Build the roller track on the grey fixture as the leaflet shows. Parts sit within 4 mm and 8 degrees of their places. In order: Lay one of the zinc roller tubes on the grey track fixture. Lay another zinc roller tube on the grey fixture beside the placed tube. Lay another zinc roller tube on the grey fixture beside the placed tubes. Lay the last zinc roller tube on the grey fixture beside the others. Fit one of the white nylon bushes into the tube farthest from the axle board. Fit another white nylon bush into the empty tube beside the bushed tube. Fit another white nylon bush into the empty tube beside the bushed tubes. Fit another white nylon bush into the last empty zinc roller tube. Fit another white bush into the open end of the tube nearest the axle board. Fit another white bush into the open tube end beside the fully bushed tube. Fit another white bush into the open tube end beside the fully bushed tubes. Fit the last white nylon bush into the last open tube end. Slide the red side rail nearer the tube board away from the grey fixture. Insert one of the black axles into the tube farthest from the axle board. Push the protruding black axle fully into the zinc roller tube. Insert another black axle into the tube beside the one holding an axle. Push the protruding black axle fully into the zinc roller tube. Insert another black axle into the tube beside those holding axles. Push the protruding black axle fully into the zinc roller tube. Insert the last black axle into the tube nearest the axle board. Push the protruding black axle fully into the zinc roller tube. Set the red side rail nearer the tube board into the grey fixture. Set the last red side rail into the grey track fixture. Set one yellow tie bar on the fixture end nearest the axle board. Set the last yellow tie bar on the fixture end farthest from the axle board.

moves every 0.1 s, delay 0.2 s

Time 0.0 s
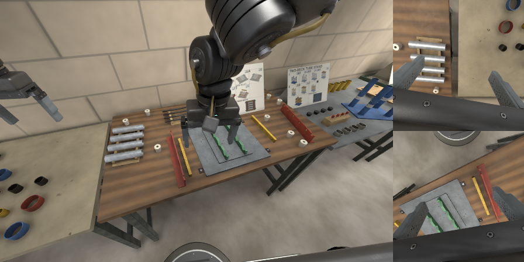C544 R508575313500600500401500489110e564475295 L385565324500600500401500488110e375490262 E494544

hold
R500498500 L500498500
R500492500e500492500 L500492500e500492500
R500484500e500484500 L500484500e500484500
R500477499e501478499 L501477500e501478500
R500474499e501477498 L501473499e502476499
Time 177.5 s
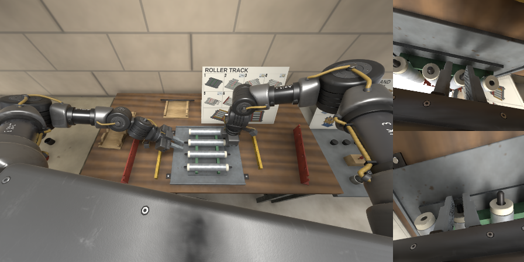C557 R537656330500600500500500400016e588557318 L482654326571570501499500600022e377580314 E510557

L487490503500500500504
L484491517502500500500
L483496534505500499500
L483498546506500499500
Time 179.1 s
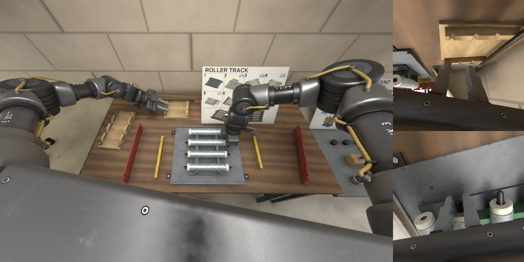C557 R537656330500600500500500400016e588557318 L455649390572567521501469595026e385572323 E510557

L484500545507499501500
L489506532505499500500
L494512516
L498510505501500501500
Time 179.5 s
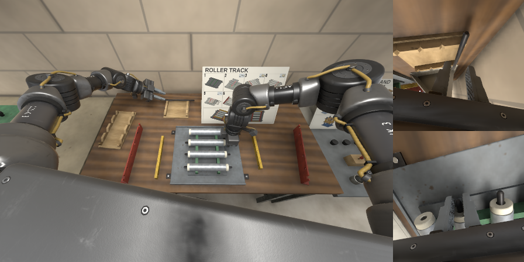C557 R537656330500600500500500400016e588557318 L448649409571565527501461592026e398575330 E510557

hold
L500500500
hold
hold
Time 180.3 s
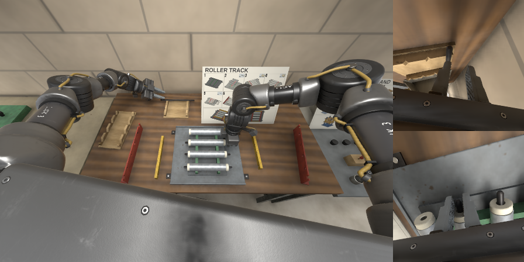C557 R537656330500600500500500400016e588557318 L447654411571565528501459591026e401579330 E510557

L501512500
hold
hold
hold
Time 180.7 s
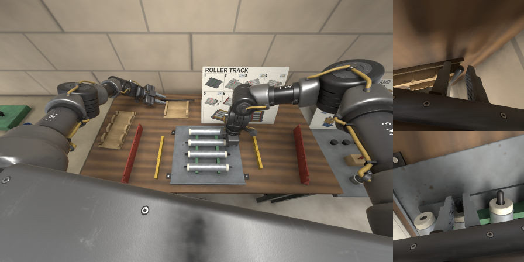C557 R537656330500600500500500400016e588557318 L447661410571565528500459591026e404583330 E510557

L499500500500500500474
hold
L500500500
hold
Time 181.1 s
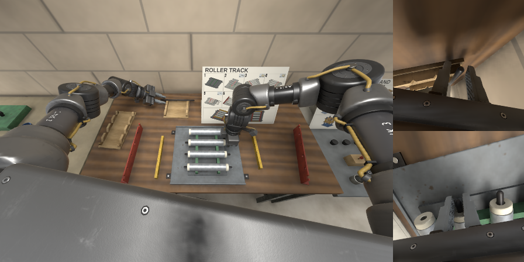C557 R537656330500600500500500400016e588557318 L447661410571565528500459591026e405583330 E510557

hold
hold
R501492500 L500494498
R502479500 L500485497
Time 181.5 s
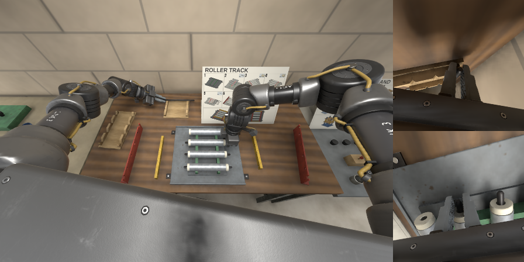C557 R537656330500600500500500400016e588557318 L447661410571565528500459591009e404583330 E510557

R503474507e502477501 L498481487498500499500
R504481521 L495485471495500499500
R504494532 L491492457492500499500e455484482
R503507536 L491496451491500499500e456486478
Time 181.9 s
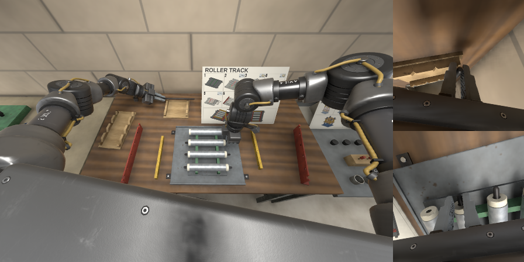C557 R538649333500600500500500400016e588550318 L446656406570566527500461592009e393577327 E510557

R501517529 L491498447490500499500e460489477
R499522516 L491498445489501499500e465491476
R498519504 L490498444489501499500e469491477
R499510499 L490498444489500499500
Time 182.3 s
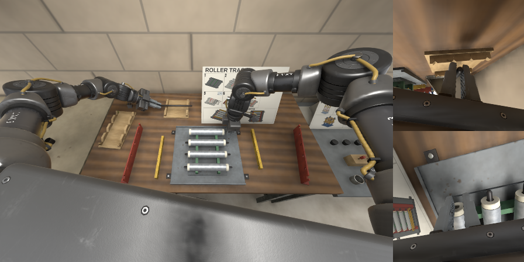C557 R538652345500600499500499400016e584553319 L443654386570568520499473596009e377572317 E510557

L490498444489500499500
L491498445490500500500
L492499449490500500500
L493499454491500500500
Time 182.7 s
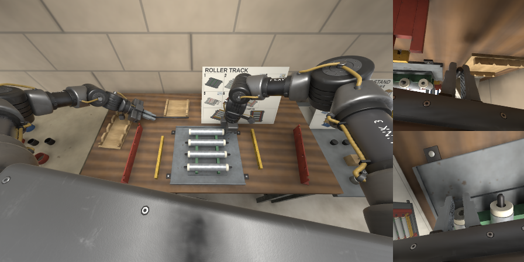C557 R538656346500600500500500400016e583555319 L439654363571570509499488599009e365569306 E510557

L497501464493501499500
L505502480496500499500
L508503492
L506502498499500500500
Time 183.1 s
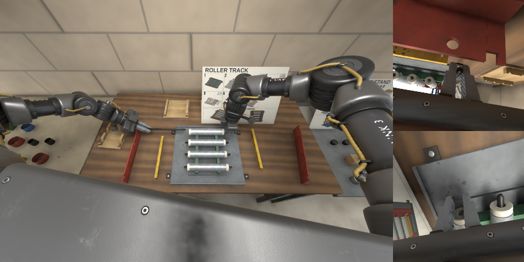C557 R538656346500600500500500400016e583555319 L437654346571571502499499600009e360568300 E510557

hold
hold
L500499500500500499500
hold
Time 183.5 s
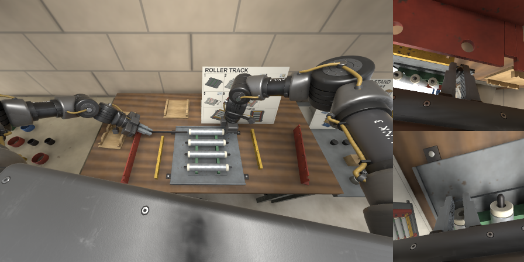C557 R538656346500600500500500400016e583555319 L439655345570571501499500600009e361568300 E510557

hold
R499500500 L504499501
R498500500 L508499501
R497500500 L510499501
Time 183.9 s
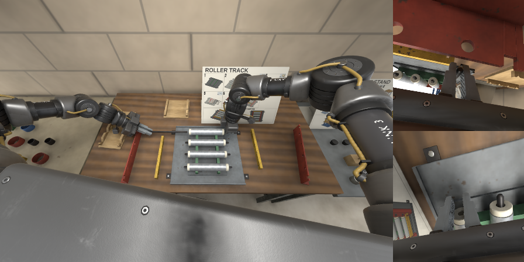C557 R538656346500600500500500400016e583555319 L439655345571571501499500600009e361568301 E510557

R497500500 L510499500
hold
L503499500
hold
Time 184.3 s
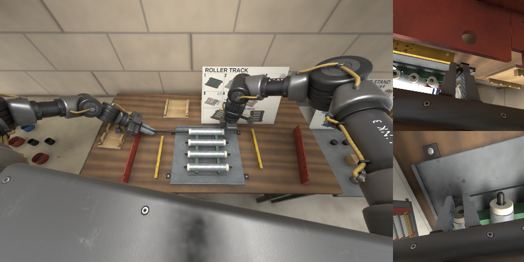C557 R537656346500600500500500400016e582556319 L443654345571571501499500600009e362569302 E510557

hold
hold
L515500500e506500508
L531500499
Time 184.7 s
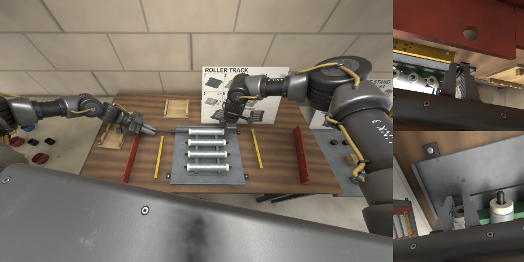C557 R537656346500600500500500400016e582556319 L443654345571571501499500600009e362569302 E510557

L541499500
L543499500
L543499500
L543500499500500499500
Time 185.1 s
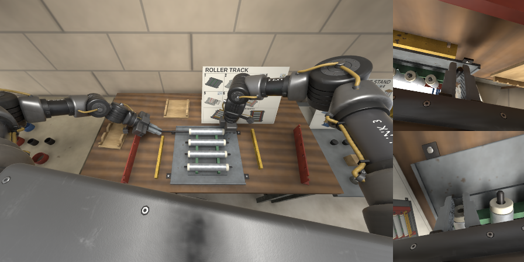C557 R537656346500600500500500400016e582555319 L456654346571571501499500600009e369572309 E510557

L539500499
L535499499
L524499500
L515499500
